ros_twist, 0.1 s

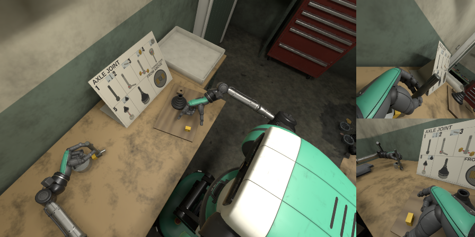R 375 -228 82, -29 64 -71, 91 42 1, 72, tips 15 -12 123, 15 106 123, 7 44 74, -10 41 66, -22 39 60. L 608 180 102, -26 -92 -29, -96 28 -5, 12, tips 15 -32 124, 23 -59 125, 6 -59 125, -10 -43 56, -22 -42 51. Base. Camera 225 170 867, 23 -41 -88, -77 -63 9

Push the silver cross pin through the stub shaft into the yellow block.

right_twist: {linear: {x: -0.017, y: 0.023, z: -0.075}, angular: {x: 0.00, y: 0.01, z: 0.09}}
right_gripper: {position: 0.063}
right_thumb: {thumb_x: 0.000, thumb_y: 0.091, thumb_z: 0.020}
right_index: {index_x: -0.001, index_y: -0.089, index_z: 0.020}
right_middle: {middle_x: 0.000, middle_y: 0.000, middle_z: 0.000}
right_ring: {ring_x: 0.000, ring_y: 0.000, ring_z: 0.000}
right_little: {little_x: 0.000, little_y: 0.000, little_z: 0.000}
left_twist: {linear: {x: 0.000, y: 0.000, z: 0.000}, angular: {x: 0.00, y: 0.00, z: 0.00}}
left_gripper: {position: 0.000}
left_thumb: {thumb_x: 0.000, thumb_y: 0.000, thumb_z: 0.000}
left_index: {index_x: 0.000, index_y: 0.000, index_z: 0.000}
left_middle: {middle_x: 0.000, middle_y: 0.000, middle_z: 0.000}
left_ring: {ring_x: 0.000, ring_y: 0.000, ring_z: 0.000}
left_little: {little_x: 0.000, little_y: 0.000, little_z: 0.000}
cmd_vel: {linear: {x: 0.000, y: 0.000}, angular: {z: 0.00}}
